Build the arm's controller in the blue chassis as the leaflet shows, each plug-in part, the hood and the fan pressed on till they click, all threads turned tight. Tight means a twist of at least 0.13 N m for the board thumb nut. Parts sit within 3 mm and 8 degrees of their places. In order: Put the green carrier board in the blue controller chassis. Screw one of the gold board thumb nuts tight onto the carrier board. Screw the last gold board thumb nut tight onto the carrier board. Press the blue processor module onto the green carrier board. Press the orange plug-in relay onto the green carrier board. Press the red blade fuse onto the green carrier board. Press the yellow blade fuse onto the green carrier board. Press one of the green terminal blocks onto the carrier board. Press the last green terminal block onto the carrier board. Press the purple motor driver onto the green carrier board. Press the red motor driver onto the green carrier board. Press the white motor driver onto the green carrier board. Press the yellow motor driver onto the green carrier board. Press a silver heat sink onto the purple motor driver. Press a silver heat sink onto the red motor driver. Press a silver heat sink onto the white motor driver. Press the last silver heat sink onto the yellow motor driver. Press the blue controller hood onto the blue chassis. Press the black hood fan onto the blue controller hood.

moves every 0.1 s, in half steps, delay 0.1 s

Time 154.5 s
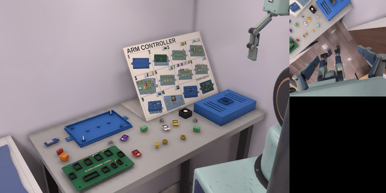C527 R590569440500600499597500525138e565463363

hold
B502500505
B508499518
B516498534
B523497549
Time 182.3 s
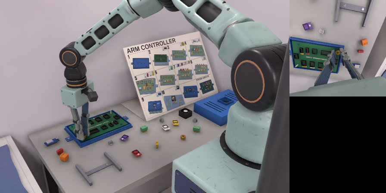C527 R446641457500600500452499413017e517522441

R501500503500524500500
R501500503500568500500
R499500502500600500500
R501500503500610500500
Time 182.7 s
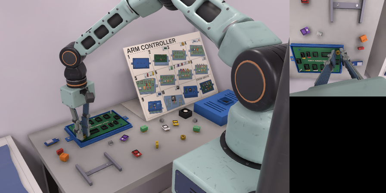C527 R446641457500600500426499433016e515519439

R501500503500612500500
R501500503500610500500
R501500503500610500500e482486483
R501500503500610500500
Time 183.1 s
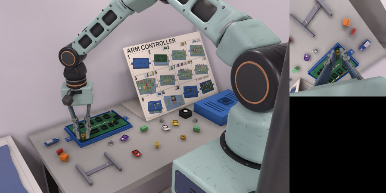C527 R446641457500600499400500510016e511516435

R501498503500610500500
R501498503500610500500
R501498503500610500500
R502498501500610500500
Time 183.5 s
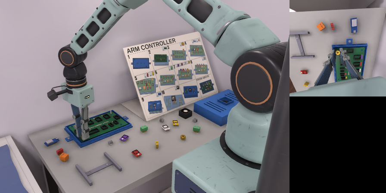C527 R446641457500600499440500580016e506513430

R502498501500610500500
R502498501501610498500
R502498501501610498500
R502498501500610500500
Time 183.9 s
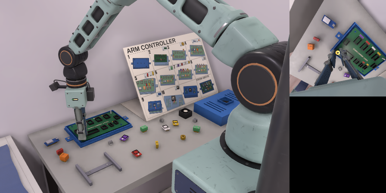C527 R446641457500600500519500598016e500510424

R500498500500608500500
R500498500500608500500
R500498500500608500500
R501496498500608500500
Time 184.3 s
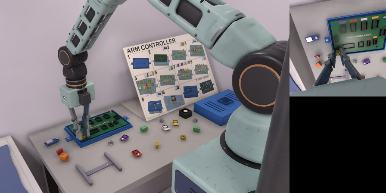C527 R446641457500600500585500553016e494509417

R501496498499610502500
R499496497499606502500
R499496497499608502500
R499496497500610500500
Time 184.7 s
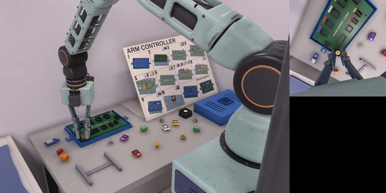C527 R446641457500600500596500473016e489510411

R499496497500608500500
R498496499499610502500
R496496498499608502500
R496496498500608500500
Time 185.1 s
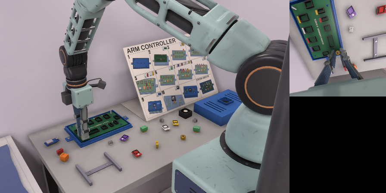C527 R446641457500600499545500411016e484512405

R496496498500610500500
R496496498500608500500
R496496498500608500500
R496496498500608500500
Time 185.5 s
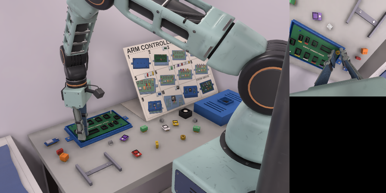C527 R446641457500600500464500407016e479515398

R496496498500584500500
R496496498500540500500
R496496498499510502500
hold
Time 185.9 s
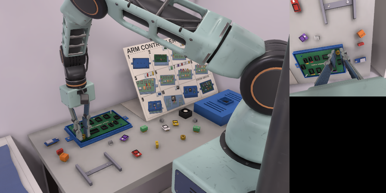C527 R446641457500600500425500434016e477517396

hold
R496496498500498500510
R496496498500498500509
hold
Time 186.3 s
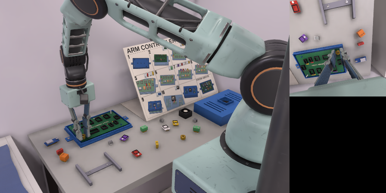C527 R446641457500600500424500435022e477516395

hold
R504502502500494500500
R502500501500482500500
R502500501500456500500
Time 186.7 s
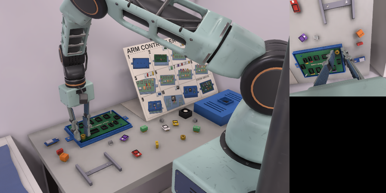C527 R446641457500600500427500432026e478516396

R500500500500422500500
R500500500500400500500
R500500500500394500500
R500500500500392500500
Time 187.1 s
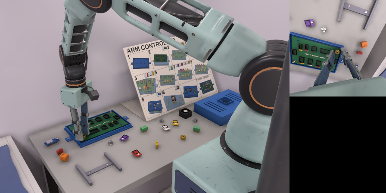C527 R446641457500600500479500402026e481513401

R502500501500392500500
R502500501500392500500
R500500500500394500500
R500500500500392500500
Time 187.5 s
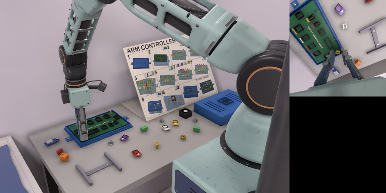C527 R446641457500600500557499418026e486511407

R499500502500392500500
R499500502500392500500
R500500500500394500500
R501500498500396500500
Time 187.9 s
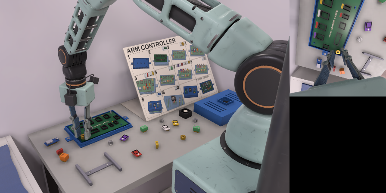C527 R446641457500600500599500486026e491510413

R500500500500394500500
R502500501500392500500
R502500501500390500500
R500500500500394500500e529504533
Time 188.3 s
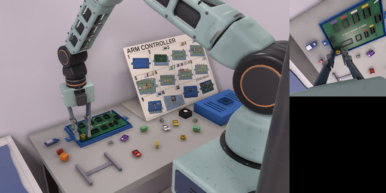C527 R446641457500600500578500562026e496509419

R500500500500394500500
R499500502500394500500
R500500500501394498500
R500500500501392498500
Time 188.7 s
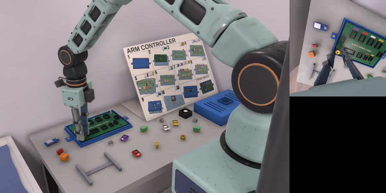C527 R446641457500600499508501600026e502511426

R501502498500394500500
R502502501500392500500
R502500501500394500500
R500500500500394500500
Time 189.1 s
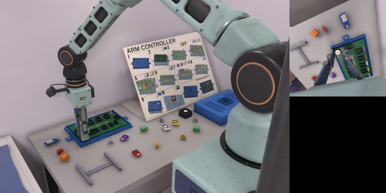C527 R446641457500600500433500574026e507513431

R501500498500392500500
R500500500500394500500
R500502500500394500500
R500502500500392500500
